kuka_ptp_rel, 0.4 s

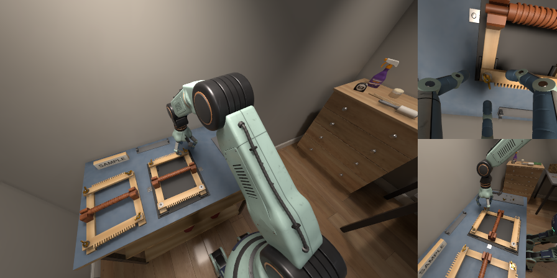R joints -8 40 83 -1 49 -59, 558 86 81, 0 1 -100, 38 93 1, 70, tips 0 -43 146, 37 21 145, -37 22 146. Torso joints 281. Base. Camera 44 177 710, 61 -28 -74, -42 -91 0

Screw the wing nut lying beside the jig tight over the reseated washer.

PTP_REL {A1 1.02, A2 -0.04, A3 -0.59, A4 7.60, A5 -2.63, A6 -5.89}
GRIP(69.8)
